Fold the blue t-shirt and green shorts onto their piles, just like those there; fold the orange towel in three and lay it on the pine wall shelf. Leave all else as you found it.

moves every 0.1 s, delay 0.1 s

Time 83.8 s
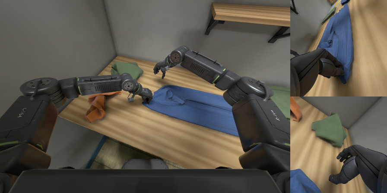C553 R524608375500600500434500575049t512509604i518570605m503570606r489570602l477573592e587568301 L502628334500600500402500482000t512467606i518455606m503455606r489461603l476460592e413568301 E500552

R536511485500495500500
R533513486
R529516488500496500500
R523519491e513505489
R516521493
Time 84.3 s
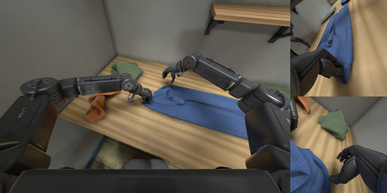C553 R538614369500600500429499571049t512509604i518570605m503570606r489570602l477573592e598571293 L502628334500600500402500482000t512467606i518455606m503455606r489461603l476460592e413568301 E500552

R510516495
hold
hold
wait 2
R499503499
R499508498
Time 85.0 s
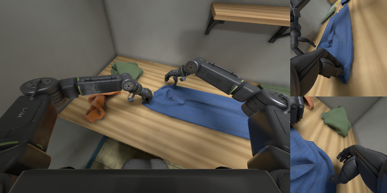C553 R542619368500600500429500570049t512509604i518570605m503570606r489570602l477573592e601572291 L502628334500600500402500482000t512467606i518455606m503455606r489461603l476460592e413568301 E500552

R498514497
R499517497
R499518498
R500518498
R499516499
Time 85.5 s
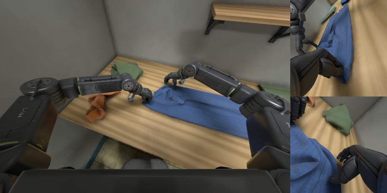C553 R542624368500600500429500570049t512509604i518570605m503570606r489570602l477573592e600575290 L502628334500600500402500482000t512467606i518455606m503455606r489461603l476460592e413568301 E500552

R499514499
R499510499
hold
hold
hold
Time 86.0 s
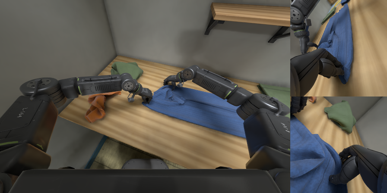C553 R541629368500600500429500570049t512509604i518570605m503570606r489570602l477573592e599577290 L502628334500600500402500482000t512467606i518455606m503455606r489461603l476460592e413568302 E500552

Rt501499501
R500502499500500500500t501503501i500497500m500497500r500497500l500499500
R501502498t501505500i500495500m500495500r500495500l500497500
R502502497i500495500m500495500r500495500
R502502496i500495500m500494500r500495500l500497499
R502502496t500505500i500495500m500494500r500494500l500497499
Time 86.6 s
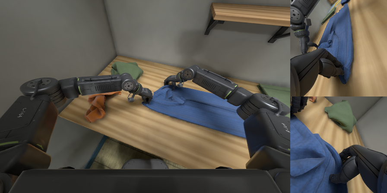C553 R542629367501600500429500570042t512511604i518566605m503565606r489566603l477570592e599577291 L502628335500600500402500482000t512467606i518455606m503455606r489461603l476460592e413569302 E500552

R502502496i500495500m500494500r500494500l500497500
R503502497t501504500i500495500m500494500r500494500l500495500
R503502497t501504500i500495500m500494500r500494500l500494500
R503502496t501504500i500495500m500494500r500494500
R502502496t500504501i500495500m500494500r500494500l500495500
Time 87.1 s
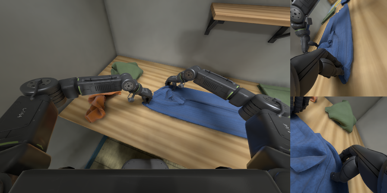C553 R543629366500600500429500570028t512516604i518558605m504556606r489557603l477562592e601577290 L502628335500600500402500482000t512467606i518455606m503455606r489461603l476460592e413569302 E500552

R502502496i500494500m500494500r500494500l500495500
R502502496t500504501i500494500m500494500r500494500l500495500
R503502496t501505500i500494500m500494500r500494500l500495500
R503502496t501506500i500494500m500494500r500494499l500495500
R503502496t501506499i500493499m500493499r500494499l500495500
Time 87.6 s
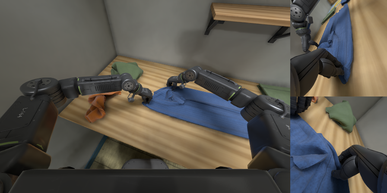C553 R544629365500600500429500570014t512523605i518551606m503547606r489547603l477555592e602577288 L502628335500600500402500482000t512467606i518455606m503455606r489461603l476460592e413569302 E500552

R503502496t500506500i500493499m500493499r500494500l500495500
Rt500506500i500493499m500493499r500495500l500495500
R502502497r500495500l500495500
R502503496t500505500i500493499l500495500
R502503497t501502499l500495500
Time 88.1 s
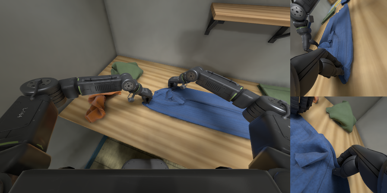C553 R545629364500600500429500570004t512527605i518545606m503542607r489539602l476547592e603577287 L502628334500600500402500482000t512467606i518455606m503455606r489461603l476460592e413569302 E500552

R502503497t501507498i499495498l500493500
Rt502518495i498491497m501493497
Rt503526490i498488494m501491495
Rt504529488i498486493m501490494l501499500
Ri499485493
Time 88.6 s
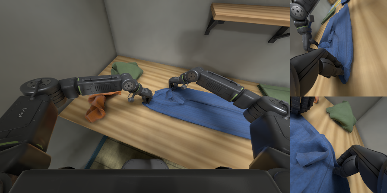C553 R545629364500600500429500570002t511528605i517543606m503541607r489539602l476540592e604577287 L502628334500600500402500482000t512467606i518455606m503455606r489461603l476460592e413569302 E500552

hold
Ri497485494
hold
hold
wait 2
R501498499 L502492499
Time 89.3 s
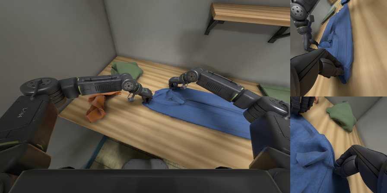C553 R545629364500600500429500570001t512529605i517543606m504542607r489539603l477540592e604577287 L502628335500600500402500482000t512467606i518455606m503455606r489461603l476460592e413569302 E500552

R501493500t504529487i499484493m500488494 L504484498t507456474i497525487m501513493
R502488500 L506477497t506459477i497523489m501512494
R503483500t504530487 L508473496t505461479i497522489
R504481499 L509471495t505462480i497520490m500512494
R504480499t505530486 L511469495t505463482i497519491m501511495
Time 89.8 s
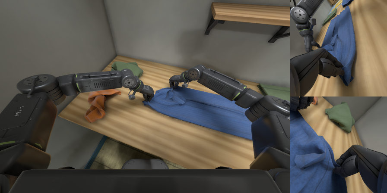C553 R546625364500600500429500570001t511529605i517542605m504542607r489539603l477540592e604575286 L504620334500600500402500482000t512468606i519456606m503454606r489461602l476460592e413566302 E500552

R505480499i499484492 L513468495t504464482
R506480499 L515467494t504465483e509481506
R508479498 L517467493i497519491
R510479497 L519466492
R512479496 L522466491t504466484i497518492
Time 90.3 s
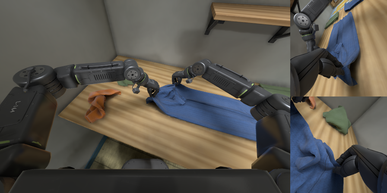C553 R549617364500600500429500570001t512529605i517543606m504542608r489539603l477540592e606572286 L510607332500600500402500482000t513468606i519456606m505454606r490462602l476460592e416559304 E500552

R514479496 L524466490m499511495
R516480495e508488495 L526467489
R517480495 L528467488
R518482494 L529470488
R518482494 L529472488
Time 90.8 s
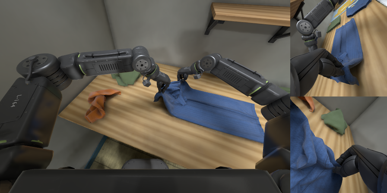C553 R555609362500600500429500570001t512529605i517543606m504542608r489539603l477540592e610568283 L521593328500600500402500482000t512468606i519456606m503454607r489462602l476460592e424551307 E500552

R518484494 L529474488e528484505
R517484494 L529476488t504466484e529484504
R517486494 L530478488e529485503
R517487494 L530480488e530487502
R517488494 L529482488e529489501
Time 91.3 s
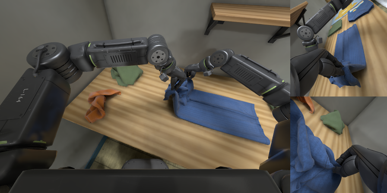C553 R563603360500600500429500570001t512529605i517543606m504542608r489539603l477540592e613565279 L534583323500600500402500482000t512468606i519456606m503454607r489462602l476460592e436545309 E500552

R516488494 L528483488e529490500
R515489494 L527485488e527490499
R514490494 L526487489
R513492494 L524489490
R512494495 L521491491
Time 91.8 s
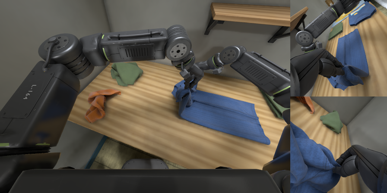C553 R570599358500600500429500570000t512529605i517543606m504542608r489539603l477540592e616563275 L546577319500600500402499482000t512468606i519456606m503454607r489462602l476460592e447539309 E500552

R508496496 L514494493
hold
hold
R499498499
hold
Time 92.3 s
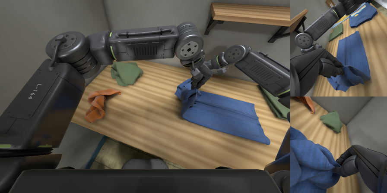C553 R573598357500600500429500570000t512529605i517543606m504542608r489539603l477540592e617562274 L551575317500600500402500482000t512468606i519456606m503454607r489462602l476460592e453538309 E500552

hold
hold
hold
L498499498
hold
hold
hold
L499499499
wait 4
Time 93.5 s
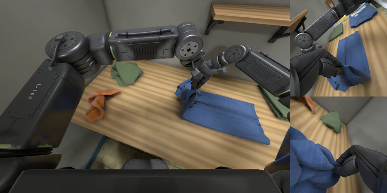C553 R573597357500600500429500570000t512529605i517543605m504542608r489539603l477540592e617562273 L550575317500600500402500482000t512468606i519456606m503454607r489462602l476460592e453538309 E500552

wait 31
R498499499 L498499499
R497499500 L497499499 B500498500
R496499500 L495499500 B499497499
R495499500 L495499500 B499496499
R494499500 L494499500 B499496499
R491499501 L492499501 B499495499
R490499502 L490499502 B498494499
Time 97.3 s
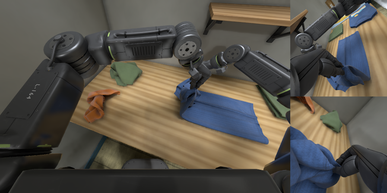C553 R571598358500600500429500570000t512529605i517543605m504542608r489539603l477540592e617562274 L549575317500600500402500482000t512468606i519456606m503454607r489462602l476460592e452538309 E500552

R489499502500499500500 L489499502 B498493499
R488499502 L489499502 B498493499
R487499503 L487500502500499500500 B498492498
R485499504 L486500503 B497491498
R484499504 L485499503 B497490498
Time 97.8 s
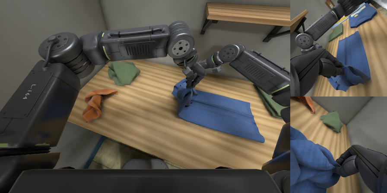C553 R567598359500600500428500570000t512529605i517543605m504542608r489539603l477540592e615563277 L545575319500600500402500482000t512468606i519456606m503454607r489462602l476460592e448539309 E500552

R484499503 L484499503 B497489498
R482499503 L483499503 B497488498
R482499504500499500500 L482499504500499500500 B497488497
R480499505 L481499504e485500499 B497488497
R479499505 L480499504e483498498 B497487497
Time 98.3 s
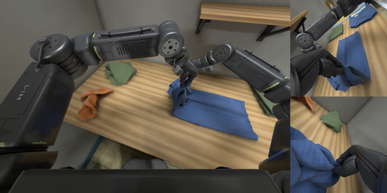C553 R561598361500600500428500569000t512529605i517543605m504542608r489539603l477540592e612564281 L539575320500600500402500481000t512468606i519456606m503454607r489462602l476460592e442540309 E500552

R478499505 L479499504e482500498 B496486498
R478499505501499500500 L479499504500499500500 B496485497
R477498505 L478499505 B496485497
R476499505 L477500505 B496485497
R475499506500499500500 L476500506 B496485497
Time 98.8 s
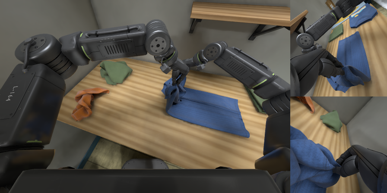C553 R553598363500600500427500568000t512529605i517543605m504542608r489539603l477540592e609564285 L532575322500600500402500480000t512468606i519456606m503454607r489462602l476460592e435540308 E500552

R474499506 L475499505500499500500 B496484497
R475498506 L476499505 B495483497
R474499505500499500500e484497515 L476499505 B495483496
R474499505 L476499504 B496483496
R473499506 L475499505500499500500 B496483497
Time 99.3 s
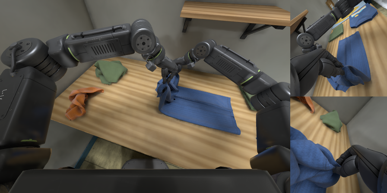C553 R542597366500600500426500568000t512529605i517543605m504542608r489539603l477540592e602564291 L521575325500600500402500478000t512468606i519456606m503454607r489462602l476460592e426541307 E500552

R473499507501499500500 L474500506 B495483497
R473499506 L474500505500499500500e481502493 B495483496
R474499505 L474499504e480501492 B495483496
R473499505500499500500 L474499505500499501500 B496483497
R473499505 L474499506 B496483497
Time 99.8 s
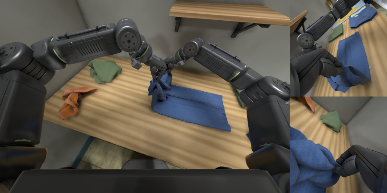C553 R531597369500600500425500567000t512529605i517543605m504542608r489539603l477540592e595564297 L511575328501600500403501477000t512468606i519456606m503454607r489462602l476460592e417542304 E500552

R473499506 L475499505500499500500 B496483497
R474499505500499500500 L475500505500499500500 B495483496
R474499505 L475499504 B495483496
R475499504501499500500 L476499504500499500500 B495484497
R475499505 L477499504500499500500 B496484497
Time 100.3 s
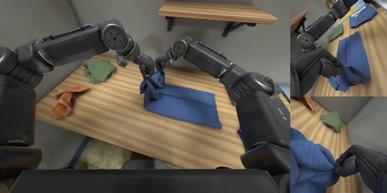C553 R520597372500600500425500566000t512529605i517543605m504542608r489539603l477540592e587564302 L500575330500600500403500476000t512468606i519456606m503454607r489462602l476460592e409544300 E500552

R475499505501499500500 L476500505 B496484497
R476499505500499500500 L477500504500499500500 B496484497
R477499504 L478499504 B496485497
R478499503 L479499503500499501500 B496486497
R478499503501499500500 L479499503e488499491 B496486497
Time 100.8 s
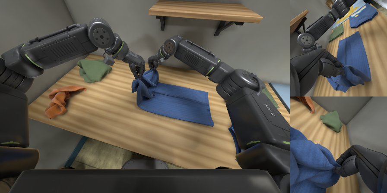C553 R510597374500600500424500565000t512529605i517543605m504542608r489539603l477540592e578563306 L490575333501600500403501475000t512468606i519456606m503454607r489462602l476460592e402546296 E500552

R479499504 L480500503 B496486497
R480499503 L481499503500499500500 B497487497
R481499503500499500500 L483499503 B497488498
R482500503 L483499503 B497489498
R483499503 L484500502 B497489498
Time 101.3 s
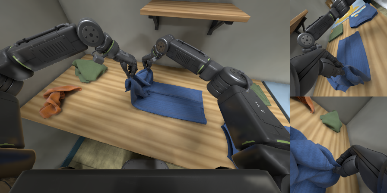C553 R501597376500600500423500564000t512529605i517543605m504542608r489539603l477540592e570563308 L482575335500600500404500474000t512468606i519456606m503454607r489462602l476460592e397546292 E500552

R484499502 L485499501500499500500 B497490498
R486499502 L486499501 B497490498
R487499501 L487499502 B498491498
R488499501 L488499502 B498492498
R489499502 L490500502 B498493499
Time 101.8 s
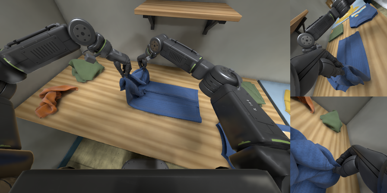C553 R494597378500600500423500563000t512529605i517543605m504542608r489539603l477540592e563562310 L476575336500600500404500473000t512468606i519456606m503454607r489462602l476460592e394547289 E500552

R490499501500499500500 L491500501 B498494499
R492498500e489494502 L492499500 B499495499
R494499500e490496502 L494499500 B499496499
R495499500 L495499500 B499496499
R496500500
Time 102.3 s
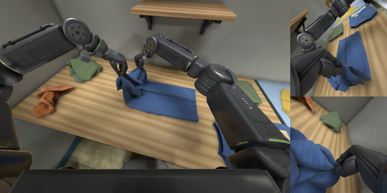C553 R490597379500600500422500563000t512529605i517543605m504542608r489539603l477540592e559561310 L472575337500600500404500473000t512468606i519456606m503454607r489462602l476460592e392548288 E500552

R498499499 L498499499 B500498500
hold
hold
hold
hold
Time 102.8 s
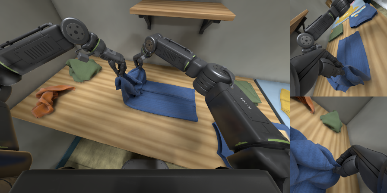C553 R489597379500600500422500563000t512529605i517543605m504542608r489539603l477540592e558561310 L471575337500600500404500473000t512468606i519456606m503454607r489462602l476460592e392548287 E500552

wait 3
R505498497500499500500 L509498497
R510498496500498500500 L517497494
R514497495500496500500 L524496492
R517497495500496500500 L527495492
R517497494500495500500 L529495492
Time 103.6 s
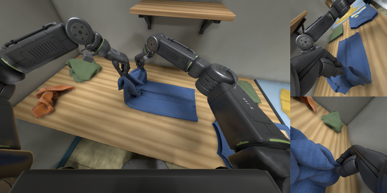C553 R492597378500600500420500561000t512529605i517543605m504542608r489539603l477540592e560561310 L476574335500600500404500473000t512468606i519456606m503454607r489462602l476460592e394548289 E500552

R518498494500495500500 L530496491
R518498494500495500500 L531497490
R520498494500495500500 L532497490
R520498494500495500500 L534497490e520492514
R521498493500494500500 L535498489
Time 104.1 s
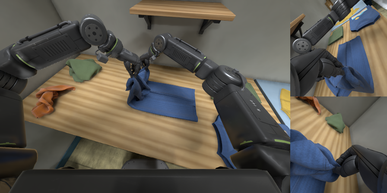C553 R499596376500600500416500555000t512529605i517543605m504542608r489539603l477540592e567562309 L488573332500600500404500473000t512468606i519456606m503454607r489462602l476460592e400546294 E500552

R521498493500494501500 L536498489
R522499493500494500500 L537499489
R522499493500494500500 L538499489
R522499493500494500500 L538500489
R523500493500495500500 L538502489
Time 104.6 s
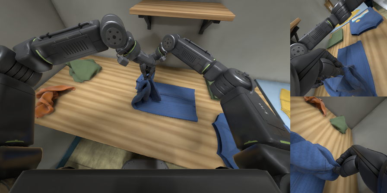C553 R507596374500600500412500548000t512529605i517543605m504542608r489539603l477540592e574564307 L502573329500600500404500473000t512468606i519456606m503454607r489462602l476460592e410543300 E500552

R523501493 L539505489e530494512
R523503493500498500500m501488493 L539509489
R523505493e517502493 L539513489
R523507493 L539518489
R523509493 L538521488
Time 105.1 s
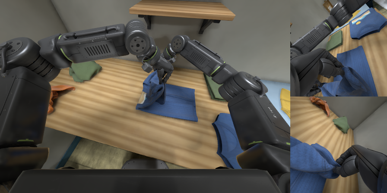C553 R517597372500600500410500544000t512530605i517543606m501542607r489539602l477540592e582565304 L520576324500600500404500473000t512468606i519456606m503454607r489462602l476460592e423540306 E500552

R522512493 L538524489
R522513493 L536525489
R521513493 L535525490
R520513494 L534524490
R519513494 L532524491
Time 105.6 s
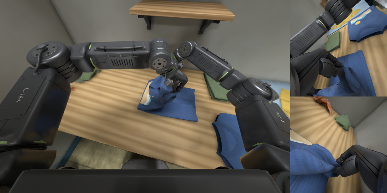C553 R527603369500600501410500544000t512530605i517543606m501542607r489539602l477540592e589568300 L535586320500600499404500473000t512468606i519456606m503454607r489462602l476460592e437544309 E500552

R519513494 L531524491
R518513494 L529526492
R517513494 L528527492
R515513495 L527527493e528511499
R515514495 L525527493e526519499
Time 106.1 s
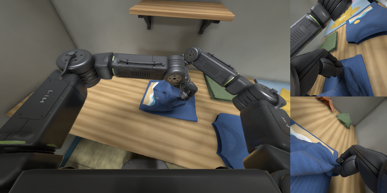C553 R535609367500600500410499544000t512530605i517543606m501542607r489539602l477540592e594571296 L548597317500600499404500473000t512468606i519456606m503454607r489462602l476460592e450549311 E500552

R514514495e505505496 L522526493e523526498
R513513495e506504494 L519526494e520529498
R512513496e505503495 L517525494e518530496
R510513496 L515525495e516530495
R510512496 L513525495e515528494
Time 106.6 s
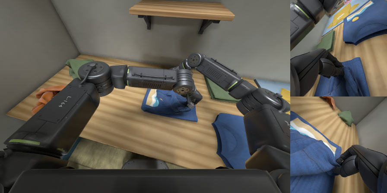C553 R541615366500600500410500544000t512530605i517543606m501542607r489539602l477540592e598573293 L557609315500600499404500473000t512468606i519456606m503454607r489462602l476460592e459559310 E500552

R509512496 L511524496e513524494
R508511496 L510523496e511522494
R507511497 L508521496e510525493
L505514497e507521494
L502507498e504513496
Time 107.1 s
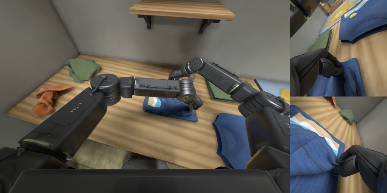C553 R544620365500600500410500544000t512530605i517543606m501542607r489539602l477540592e599575291 L562619314500600500404500473000t512468606i519456606m503454607r489462602l476460592e464569307 E500552

Le502503499
hold
hold
hold
hold
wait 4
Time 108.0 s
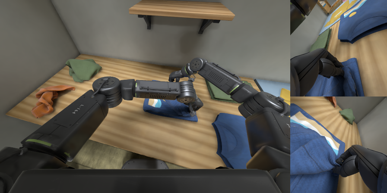C553 R545620365500600500410500544000t512530605i517543606m501542607r489539602l477540592e600575290 L563620314500600500404500473000t512468606i519456606m503454607r489462602l476460592e465572306 E500552

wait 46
R500500499t504525489i499487495m503492495r500502500l499503500 L499500499501500499500t503471488i497513494m501508496r500497501l499498500
R500501499t502509496i500501499m501504498r499510501l498510501 L499500499501500498500t501490496i498499499m500497498r499490501l498489501
R500502499t501491500i500515501m501517499r499523501l499522501 L499501498501500496500t501511499i500485500m500486499r499481501l499479501
R499502499t501486500i500519501m501518499r500519500l500519500 L499502498501499495500t502518499i502482499m500487499r500481500l501479500
R499502499t501483500i500520498m501516498r501511499 L499502498501500495500t502521498i502482498m500485499l502487499
R500502499t500490500i500511498m501508499r501507499l501507499 L498502498502500494500t500512499i501491499m500493500r501491499l501494499
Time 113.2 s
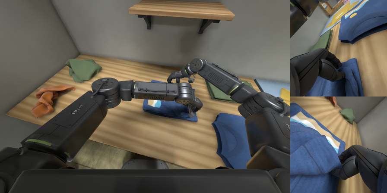C553 R545621365500600500410500544024t513521605i517557607m503558606r488558603l476560593e600575290 L563620314504600501404504472024t513478605i517441606m503442605r489443603l476439593e464573306 E500552

R500503499t500497500i500504499l501504499 L498502498502500494500t500504499i501498500l501497499
R500503499 L499503498502500494500
L499503498502500495500t500499501
R500502500 L499503498502500495500
R500502500 L499502498501500495500
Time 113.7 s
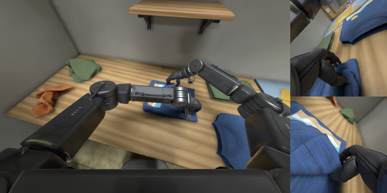C553 R545622365500600500410500544036t513515605i517564605m504563605r489564602l477565591e600576290 L563622314512599504405513473036t513485604i518437605m503436605r490437602l477435592e460576306 E500552

L499502498501500495500
R502501499 L501501498501500495500
R505500498 L503500497502501494500
R508500497 L506499496502501492500
R509500497 L509499494502501491500
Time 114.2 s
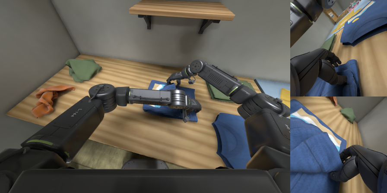C553 R547623365500600500410500544035t513515605i517564605m504563605r489564602l477565591e600576290 L564622313520598506406520474035t513484605i518437605m503436605r490437602l477435592e458580305 E500552

R510500497 L511499493502501491500
R510499497 L513500493503502491500
R511499497 L515499492503502490500
R511499497 L517499491503502490500
R512500497 L522499489502502491500
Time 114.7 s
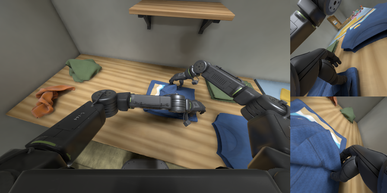C553 R551624364500600500410500544036t513515605i517564605m504563605r489564602l477565591e602576288 L570622311533594508409534477035t513485605i518437605m503436605r490437602l477435592e459585303 E500552

R512500497 L527498487502503492500
R512500497 L523496489
R513499497 L514491493501500497500
R513499497 L501481498500497501500
R514499497 L492471501499494504500
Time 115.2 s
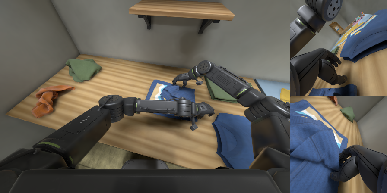C553 R556624363500600500410500544036t513515605i517564605m504564605r489564602l477565591e604576286 L579621307540591509411541479035t513485605i518437605m503436605r490437602l477435592e465589300 E500552

R514499497m499499500 L485467503498492507500
R515499496 L482469505498491507500e495478511
R516500496 L481475505498490506500e493476512
R517500495 L481481506497488505500e493476511
R517500495 L481485507497487505500e494480509
